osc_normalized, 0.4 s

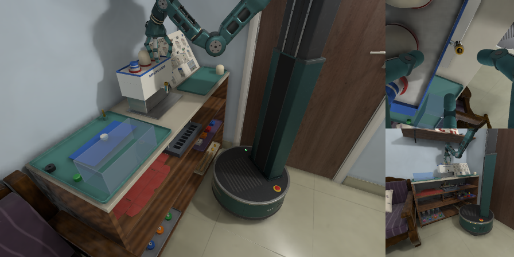R 519 -209 1050, 0 0 -100, -65 76 0, 78, tips 0 -46 152, 41 24 152, -42 24 152. Base. Camera 677 782 1362, -25 -76 -61, -95 32 -2

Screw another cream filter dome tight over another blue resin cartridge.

[0.224, 0.084, 0.005, 0.000, 0.000, 0.000, -0.07, 0.000, -0.010, -0.003, 0.000, 0.000, 0.000, 0.000, 0.000, 0.000, 0.000, 0.000, 0.000]
